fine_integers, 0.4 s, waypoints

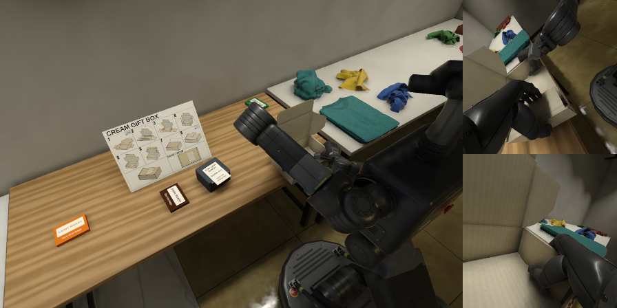R 427 -192 20, 58 -12 -80, 51 -72 48, 2, tips 25 31 123, 20 52 126, 4 43 123, -13 48 122, -27 49 109. L 409 22 65, 0 2 -100, 2 100 2, 62, tips 15 -9 124, 21 -86 125, 4 -86 125, -12 -85 122, -28 -88 109. Base. Camera -121 620 943, 61 -34 -72, -52 -85 -4
42679,-19192,2012,25218,9573,7514,189,2539,3060,12275,2039,5211,12611,441,4286,12322,-1267,4791,12171,-2733,4901,10926,40877,2187,6475,286,31409,255,6211,1519,-861,12400,2098,-8558,12528,387,-8585,12520,-1238,-8540,12197,-2754,-8819,10949,0,0,0

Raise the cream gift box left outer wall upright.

42614,-19172,799,25155,9582,7434,0,1638,3538,12188,1991,4151,12291,441,4293,12322,-1269,4715,12175,-2723,4898,10926,40877,2187,5875,318,31426,274,5820,1519,-1211,12400,2099,-8258,12528,398,-8303,12524,-1236,-8299,12198,-2747,-8818,10949,-3,10,-1
